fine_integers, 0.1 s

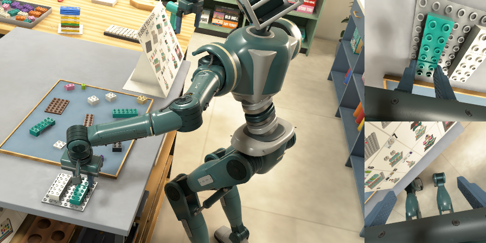R 411 -68 249, 0 0 -100, 0 -100 0, 110. L 115 702 31, 14 -21 -97, 85 53 1, 30. Base. Camera -686 1328 979, 49 -66 -57, -74 -66 13
41094,-6754,24873,-31410,2,0,11000,11540,70245,3137,14163,25388,-1769,3031,0,0,0

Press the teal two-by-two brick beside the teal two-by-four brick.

41105,-6723,24862,-31414,3,2,11000,11541,70246,2380,14165,25398,-1786,1894,1,-3,-1
